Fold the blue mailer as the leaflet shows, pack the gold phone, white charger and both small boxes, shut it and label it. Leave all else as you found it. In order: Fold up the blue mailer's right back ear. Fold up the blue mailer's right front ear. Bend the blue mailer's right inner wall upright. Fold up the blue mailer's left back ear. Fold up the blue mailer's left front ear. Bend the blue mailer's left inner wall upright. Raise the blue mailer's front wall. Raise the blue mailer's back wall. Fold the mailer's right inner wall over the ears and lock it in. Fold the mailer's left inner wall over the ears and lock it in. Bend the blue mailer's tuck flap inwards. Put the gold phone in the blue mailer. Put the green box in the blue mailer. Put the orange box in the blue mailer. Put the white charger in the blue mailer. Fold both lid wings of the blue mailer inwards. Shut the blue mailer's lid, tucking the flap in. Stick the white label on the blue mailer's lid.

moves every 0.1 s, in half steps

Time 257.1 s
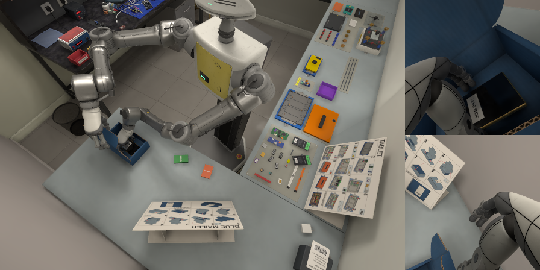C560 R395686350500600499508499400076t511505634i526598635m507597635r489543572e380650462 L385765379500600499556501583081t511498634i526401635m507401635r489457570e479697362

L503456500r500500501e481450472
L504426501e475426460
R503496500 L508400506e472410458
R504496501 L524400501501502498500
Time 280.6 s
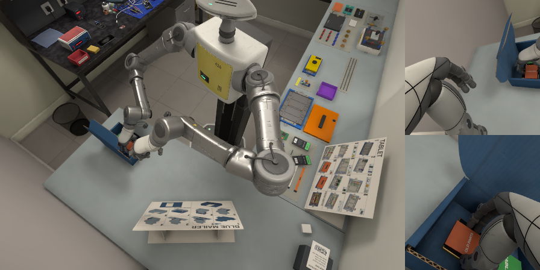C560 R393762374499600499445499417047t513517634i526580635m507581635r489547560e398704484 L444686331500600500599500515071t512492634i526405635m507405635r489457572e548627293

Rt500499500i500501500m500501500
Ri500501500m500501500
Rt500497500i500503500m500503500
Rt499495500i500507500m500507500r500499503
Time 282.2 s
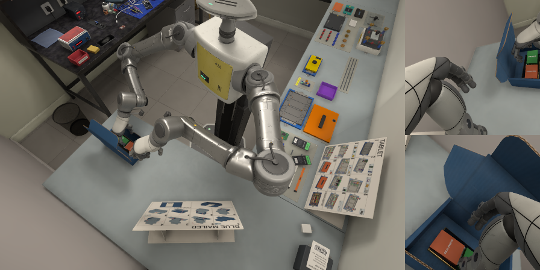C560 R393738379497600500453499412059t512513634i526588635m507589635r489543571e390688489 L444686331500600500599500515071t512492634i526405635m507405635r489457572e548627293

R476412560506450512500e469378565
R475412561505448514500
R476412563502446514500
R475410561502446514500
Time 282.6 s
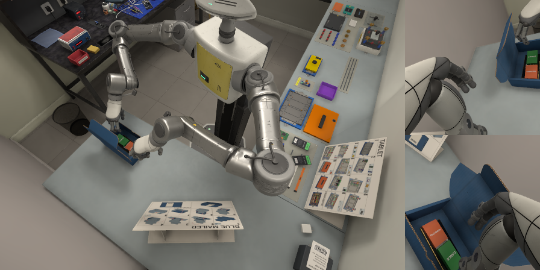C560 R387720391486599500488498401059t512513634i526588635m507589635r489543571e386664504 L444686331500600500599500515071t512492634i526405635m507405635r489457572e548627293

R474412563502446514500
R474412563499446514500
R474414563497448513500
R474412563497448513500
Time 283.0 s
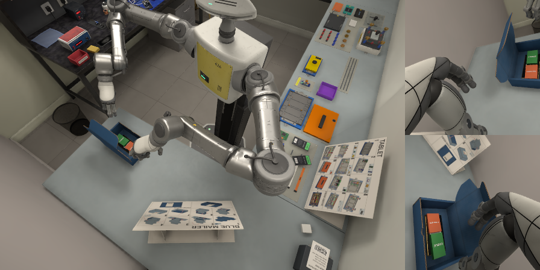C560 R381703403477597493525499403059t512513634i526588635m507589635r489543571e391640518 L444686331500600500599500515071t512492634i526405635m507405635r489457572e548627293

R474414563497448513500
R478422554494454511500
R482438542494464508500
R490462525498478503500
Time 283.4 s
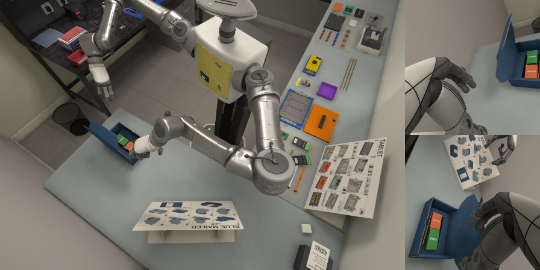C560 R376688414473594481554499416059t512513634i526588635m507589635r489543571e399627526 L444686331500600500599500515071t512492634i526405635m507405635r489457572e548627293

hold
R500496500
hold
hold
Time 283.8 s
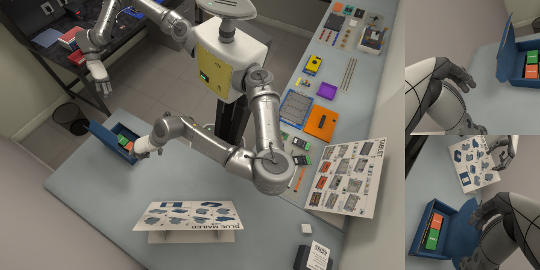C560 R375686415474594480557499418059t512513634i526588635m507589635r489543571e399626526 L444687331500600500599500515071t512492634i526405635m507405635r489457572e548627293

B499501506
B498502517
B497503530
B496504542
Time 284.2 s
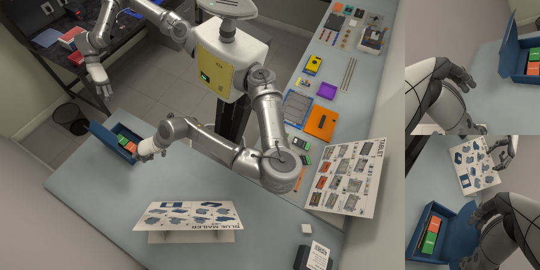C560 R378686409475594479561499421059t512513634i526588635m507589635r489543571e397626520 L449686328500600500598500520071t512492634i526405635m507405635r489457572e556627294

B495506553
B494507562
B493508570
B492508576
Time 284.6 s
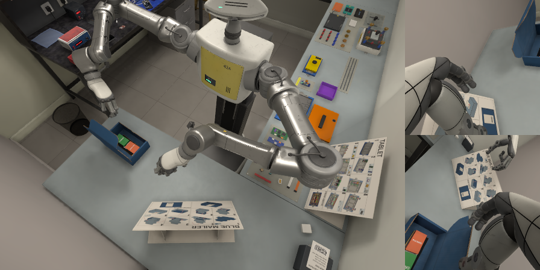C560 R390686383478594475573499432059t512513634i526588635m507589635r489543571e389626496 L474687315500600500593500536071t512492634i526405635m507405635r489457572e584627300

R503498502499500502500 B492508581
B492508582
B492509582
B492509580
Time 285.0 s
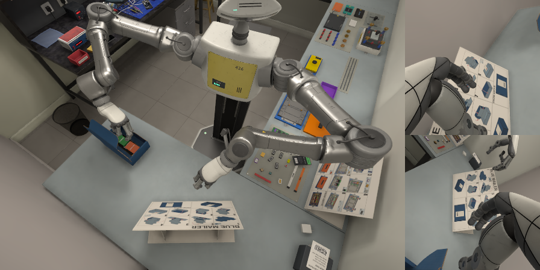C560 R413686351484594470587499451059t512513634i526588635m507589635r489543571e386626462 L510686305500600500583500556071t512492634i526405635m507405635r489457572e621627315

B492508575
B493507570
B494507562
B495506552
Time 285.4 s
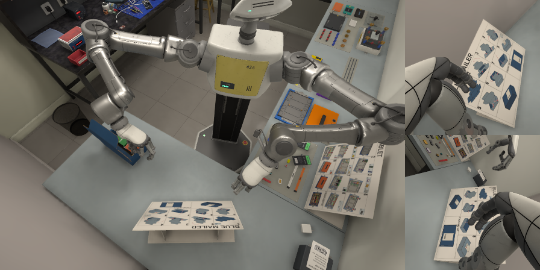C560 R438686329490594468595499469059t512513634i526588635m507589635r489543571e390626433 L543686304499600500570500572071t512492634i526405635m507405635r489457572e649627336

B496505541
B497503528
B498502516
hold
